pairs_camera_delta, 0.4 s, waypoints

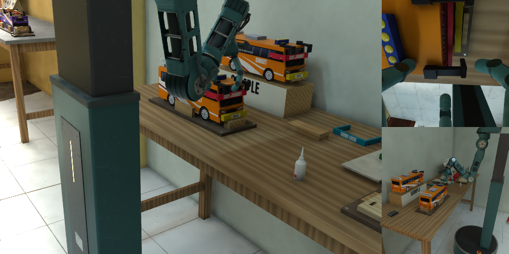R 82 -139 1268, -14 92 36, 11 37 -92, 81, tips 0 -57 152, 49 28 152, -28 16 152. Base. Camera 481, 3 -93 -36

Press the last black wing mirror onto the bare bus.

position x=+0 y=+0 z=+1 rotation rx=+0.0 ry=-0.5 rz=+0.0 grip=+4 thumb thumb_x=+0 thumb_y=+7 thumb_z=+0 index index_x=-3 index_y=-2 index_z=+0 middle middle_x=-16 middle_y=+10 middle_z=+0 | base forward=+0 left=+0 turn_left=+0.0
